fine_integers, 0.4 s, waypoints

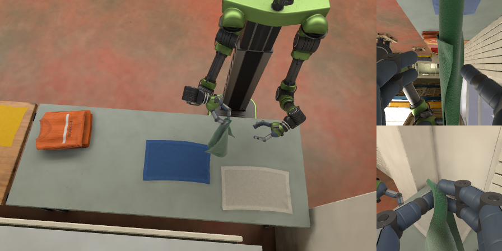R 607 -213 1392, 69 68 -26, 70 -71 0, 0, tips 0 -6 141, 12 7 144, -12 7 144. L 570 -19 1203, -1 -88 -47, 100 -4 6, 50, tips 0 34 145, 12 -33 147, -12 -33 147. Base. Camera 1185 -385 2599, -40 -2 -91, -8 100 2
60699,-21281,139217,-20141,-8282,-15486,0,0,-551,14113,1151,650,14403,-1152,738,14424,57047,-1853,120261,16078,14888,-9048,5037,0,3439,14547,1152,-3316,14673,-1151,-3300,14687,0,0,0

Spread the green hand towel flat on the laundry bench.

60695,-21285,139231,-20140,-8283,-15484,0,0,1023,13223,1151,-690,13733,-1151,-686,13739,57284,-2325,120194,16310,14719,-9198,4938,0,3339,14547,1152,-3216,14673,-1151,-3200,14687,67,7,0
